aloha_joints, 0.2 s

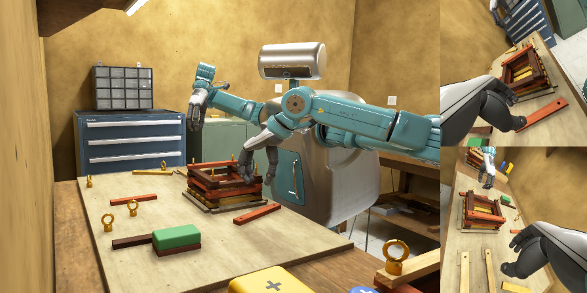R joints 130 58 -78 127 104 -73 25, 447 -148 205, 1 1 -100, 65 76 1, 36, tips 15 22 124, 21 72 125, 4 72 125. L joints 121 87 -85 134 109 -66 -9, 413 260 117, 0 0 -100, -54 84 0, 34, tips 16 -22 124, 21 -71 125, 4 -71 126. Torso joints 134. Base. Camera 788 960 338, -35 -92 -18, -93 36 1
[2.120, 1.516, -1.481, 2.339, 1.910, -1.160, -0.160, 0.36, 0.016, -0.022, 0.124, 0.021, -0.071, 0.125, 0.004, -0.071, 0.126, 2.269, 1.020, -1.355, 2.214, 1.810, -1.272, 0.434, 0.37, 0.015, 0.022, 0.124, 0.021, 0.072, 0.125, 0.004, 0.072, 0.125, 0.134, 0.000, 0.000, 0.000]

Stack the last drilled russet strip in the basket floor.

[2.016, 1.533, -1.539, 2.360, 1.894, -1.071, -0.339, 0.35, 0.015, -0.022, 0.124, 0.021, -0.072, 0.125, 0.004, -0.071, 0.126, 2.264, 1.057, -1.360, 2.240, 1.788, -1.283, 0.461, 0.38, 0.015, 0.021, 0.124, 0.021, 0.072, 0.125, 0.004, 0.072, 0.125, 0.134, 0.000, 0.000, 0.000]
